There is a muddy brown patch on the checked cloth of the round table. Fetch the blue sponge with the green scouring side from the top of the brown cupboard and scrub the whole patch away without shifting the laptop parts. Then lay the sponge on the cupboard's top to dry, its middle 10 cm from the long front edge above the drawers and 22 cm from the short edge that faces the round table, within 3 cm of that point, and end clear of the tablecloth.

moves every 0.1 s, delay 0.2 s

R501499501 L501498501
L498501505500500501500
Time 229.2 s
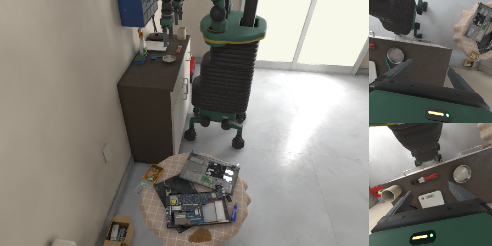C541 R487668740500600500477500403110e550559763 L473664636500600500477500403110e534556666

R502499502 L492506511501500503500
R502498504 L485513518501500506500
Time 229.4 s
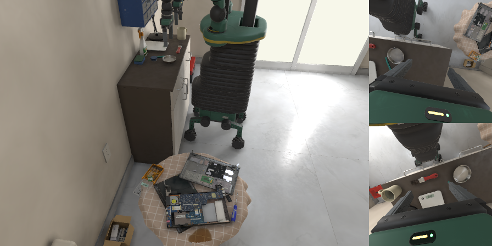C541 R487668740500600500477500403110e549559763 L473664636500600500477500403110e534556666

R502498505 L478518525501500508500
R503499506 L474521531502500510500
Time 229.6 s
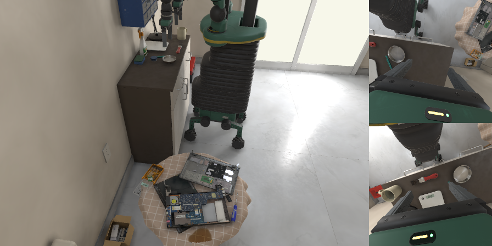C541 R487668740500600500477500403110e550559763 L470666639497600501477500403110e534557666

R503499507 L471523534503500511500
R503499508 L470524535503500511500
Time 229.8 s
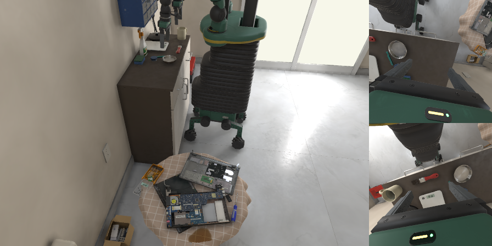C541 R487668741500600500477500403110e550558764 L465671645491600502477500403110e532557666

R502498508 L470524535502500511500
R502498509 L470523534502500512500
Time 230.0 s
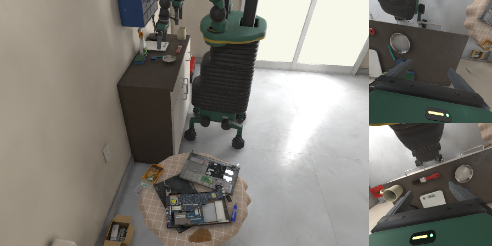C541 R488668743500600500477500403110e550558764 L459676652484599504477500403110e529558666

R503499510 L470523534503500512500
R504499510 L470523535503500512500
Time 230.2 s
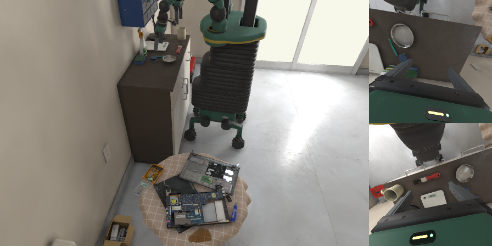C541 R488668744500600500477500403110e551558764 L452682660476597505477500403110e524560666

R504499509 L470523535502500512500
R503499508 L470523535502500512500
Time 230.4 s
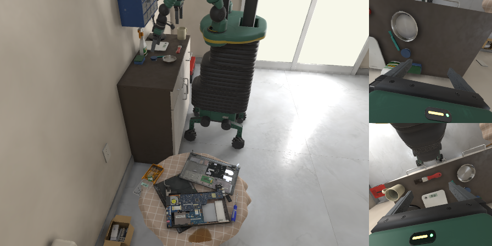C541 R488668746500600500477500403110e552558765 L445687667468595508477500403110e519562666

R503499508 L469523535503500512500
R503498507 L471522533503500511500
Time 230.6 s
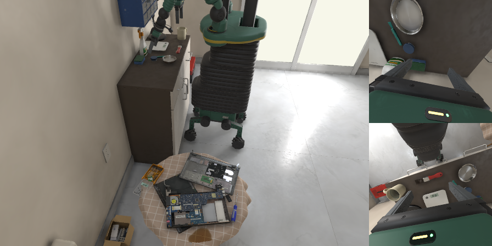C541 R489668748500600500477500403110e552557766 L439693674461592509477500403110e513566666

R502498506 L474520530502500510500
R502499505 L479515525502500509500
